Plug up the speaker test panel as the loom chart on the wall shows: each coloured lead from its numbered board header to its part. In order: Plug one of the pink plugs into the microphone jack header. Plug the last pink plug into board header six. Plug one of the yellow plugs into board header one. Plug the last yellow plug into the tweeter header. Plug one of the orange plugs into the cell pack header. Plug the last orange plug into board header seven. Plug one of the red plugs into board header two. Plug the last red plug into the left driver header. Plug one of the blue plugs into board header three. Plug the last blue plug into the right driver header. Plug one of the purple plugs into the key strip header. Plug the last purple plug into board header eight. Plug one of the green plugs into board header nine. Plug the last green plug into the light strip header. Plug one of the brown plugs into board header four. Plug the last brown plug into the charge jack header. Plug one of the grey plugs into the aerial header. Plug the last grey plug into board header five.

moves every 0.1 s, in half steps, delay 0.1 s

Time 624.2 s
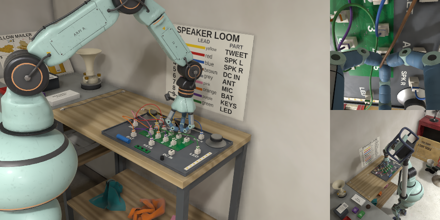C522 R515637534489599495596512524007t500487632i510506632m491505632e468512515

R500498500505500506500
R500500500507500508500
R499500498507500508500
R497500500507500505500
R497500503
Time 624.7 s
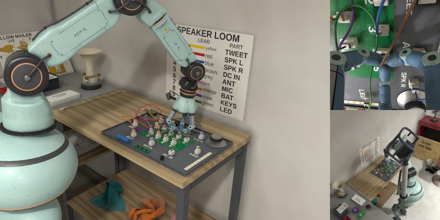C522 R515637534483599500596516525007t500487633i510506632m491505632e469512513

R498500501501500502500
hold
hold
R499500498
hold
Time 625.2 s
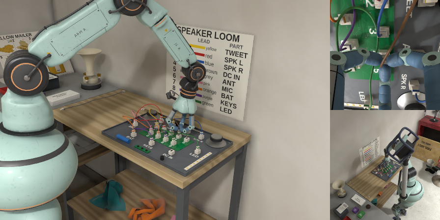C522 R514637535482598501595517525007t500487633i510506632m491505632e470513513

R499500498
R499500498
hold
hold
R499500498497500503500
